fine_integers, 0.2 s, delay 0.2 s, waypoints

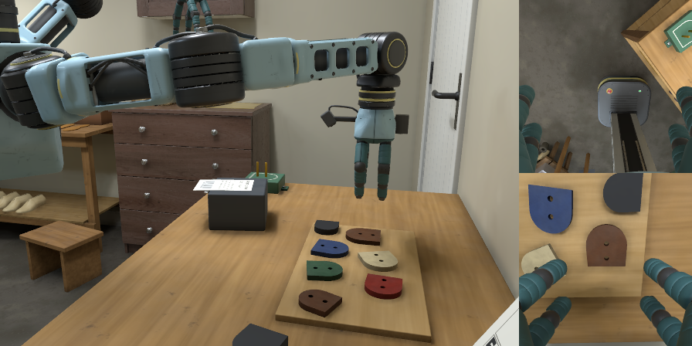R 537 -483 112, 0 0 -100, 77 64 0, 62, tips 19 -39 131, 19 39 131, -19 39 131, -19 -39 131. L 527 156 386, 0 0 -100, 0 -100 0, 112, tips 19 66 131, 19 -66 131, -19 -66 131, -19 66 131. Base. Camera -64 -1004 335, 55 79 -25, 82 -57 0
53656,-48320,11200,-13330,-28446,29,6217,1858,-3914,13095,1857,3923,13121,-1857,3924,13121,-1857,-3925,13121,52750,15593,38556,-31407,-10,17,11170,1855,6609,13105,1857,-6608,13104,-1857,-6608,13104,-1857,6612,13102,0,0,0

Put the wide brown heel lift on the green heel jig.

53607,-48041,6400,-13326,-28419,-7,6240,1858,-3932,13096,1857,3955,13121,-1857,3955,13121,-1857,-3955,13121,52745,15623,38526,-31418,-9,2,11170,1855,6609,13105,1857,-6608,13104,-1857,-6607,13104,-1857,6612,13102,-17,12,-2
